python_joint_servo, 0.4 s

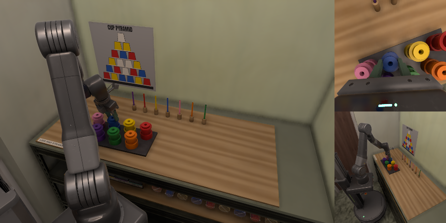R joints -52 39 98 -20 35 66, 445 326 104, 26 1 -97, 3 -100 0, 43. Torso joints 475. Base. Camera -146 -439 826, 65 47 -60, 58 -82 -1
arm.servo_j([-0.913, 0.673, 1.716, -0.351, 0.611, 1.153])
arm.gripper.move(0.043)
torso.move(0.475)
base.move(0.000, 0.000, 0.000)

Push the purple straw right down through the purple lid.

arm.servo_j([-0.911, 0.663, 1.712, -0.343, 0.623, 1.143])
arm.gripper.move(0.060)
